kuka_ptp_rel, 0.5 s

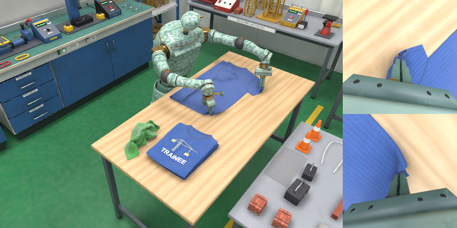R joints 111 34 -83 57 126 -107 -6, 716 -281 822, 9 15 -98, 89 -46 1, 4. L joints 110 22 -77 45 119 -92 1, 779 184 844, 27 -31 -91, -75 -66 0, 3. Torso joints 121. Base. Camera 1647 -1420 2033, -58 50 -65, 66 75 -1

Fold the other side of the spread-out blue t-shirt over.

R: PTP_REL {A1 1.16, A2 0.36, A3 1.87, A4 0.00, A5 3.79, A6 -5.89, A7 -7.83}
R: GRIP(6.6)
L: PTP_REL {A1 4.38, A2 2.63, A3 2.59, A4 5.80, A5 8.12, A6 -11.94, A7 -0.48}
L: GRIP(0.0)
